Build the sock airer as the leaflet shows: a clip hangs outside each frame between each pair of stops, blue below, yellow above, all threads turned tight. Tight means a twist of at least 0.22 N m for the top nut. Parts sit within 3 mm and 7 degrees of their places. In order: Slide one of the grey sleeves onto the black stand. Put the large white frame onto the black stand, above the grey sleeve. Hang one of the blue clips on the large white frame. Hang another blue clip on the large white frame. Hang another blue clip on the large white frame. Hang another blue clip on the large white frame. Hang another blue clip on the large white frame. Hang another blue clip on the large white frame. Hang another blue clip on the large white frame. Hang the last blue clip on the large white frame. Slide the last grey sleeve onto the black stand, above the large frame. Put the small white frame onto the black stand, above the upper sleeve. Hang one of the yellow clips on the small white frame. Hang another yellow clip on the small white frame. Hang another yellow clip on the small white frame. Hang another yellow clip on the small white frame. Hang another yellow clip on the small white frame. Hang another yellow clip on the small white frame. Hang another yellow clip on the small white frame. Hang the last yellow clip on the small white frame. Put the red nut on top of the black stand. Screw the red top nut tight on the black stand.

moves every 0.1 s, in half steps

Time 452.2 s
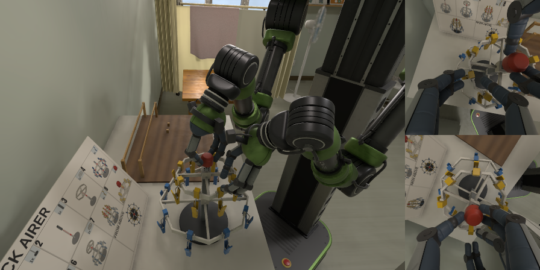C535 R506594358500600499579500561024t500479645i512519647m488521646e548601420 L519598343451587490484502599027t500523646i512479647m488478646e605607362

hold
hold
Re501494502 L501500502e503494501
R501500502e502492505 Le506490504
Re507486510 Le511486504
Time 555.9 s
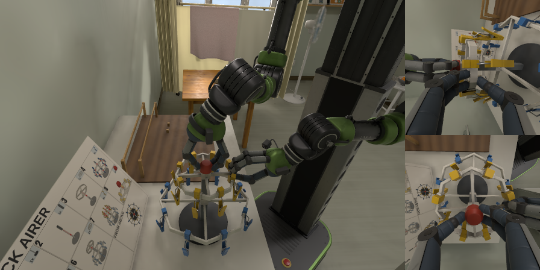C535 R506599358501600500600499507023t500481645i512519646m488522646e558571434 L527608360404525489525597502009t500514644i512488646m488488646e659578388

R504498498501616502500
R503498497501610502500m500484495
R503496497501578502500t500521491
hold
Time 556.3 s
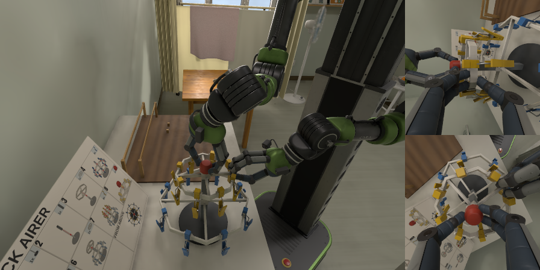C535 R506599358500600500589500454023t500481644i512519646m488522646e555567426 L527608360404525489525597502009t500514644i512488646m488488646e659578388

R500496496
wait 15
R502498499500500500500
hold
hold
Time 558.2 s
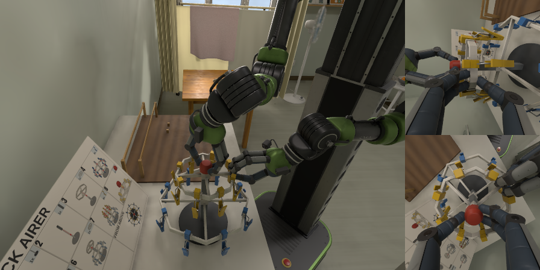C535 R506599358500600500586500450023t500481644i512519646m488522646e555566425 L527608360404525489525597502009t500514644i512488646m488488646e659578388

R502498499
R503498501
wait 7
Rt500518493i500485495m500486496
R502498499t500508497i500493498m500494498
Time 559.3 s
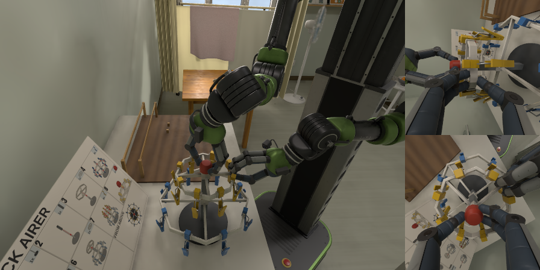C535 R506599358500600500586500450023t500480644i512519646m488522646e555566425 L527608360404525489525597502009t500514644i512488646m488488646e659578388

R500496496498500501500t500499500i500501500m500501500
Rt500498500i500502500m500502500
Rt500498500i500503500m500503500
R501498497t500497500i500503500m500504500
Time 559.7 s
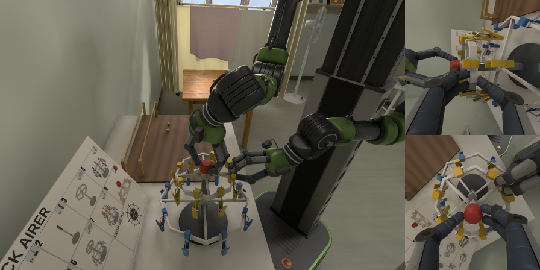C535 R506599357500600499586500450029t500477645i512523647m488524646e555566425 L527608360404525489525597502009t500514644i512488646m488488646e659578388

Rm500501500
Ri500502500
hold
Rt500499500i500502500m500500501
R502500504500498500500t500498500m500501500 Lm500516493
R503498503500470500500
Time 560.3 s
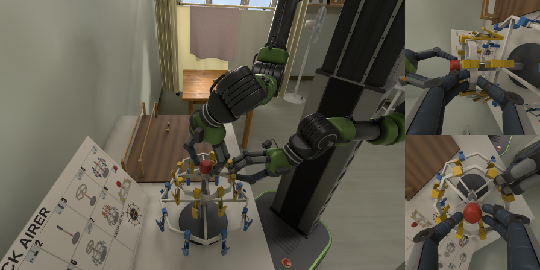C535 R506599357500600499586500450033t500475645i512525647m488525646e555566425 L527608360404525489525597502009t500514644i512488646m488488646e659578388

R503498503501434502500i500501500m500501500
R503496503499404503500t500499501
R503498503499392503500
R501498502498388501500
